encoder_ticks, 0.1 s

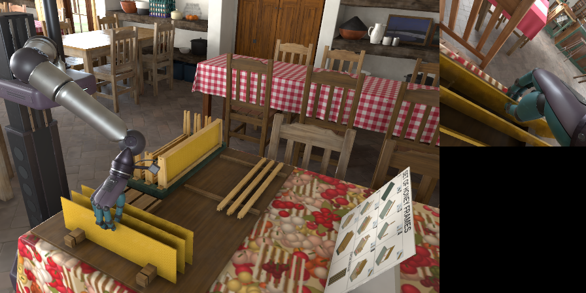R joints 40 84 50 64 78 -72 -60, 631 -266 879, 0 0 -100, 0 -100 0, 6, tips 16 36 124, 24 56 126, 6 58 125, -10 40 66, -21 39 60. Torso joints 825. Base. Camera 1234 -802 1526, -41 79 -45, 88 48 5
2502,3008,2613,2773,2939,1224,1370,6,16,36,124,24,56,126,6,58,125,-10,40,66,-21,39,60,825,0,0,2048

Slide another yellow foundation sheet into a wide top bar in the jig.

2501,3011,2611,2771,2937,1227,1372,0,15,40,124,24,51,126,6,53,125,-10,40,66,-20,39,60,825,0,0,2048
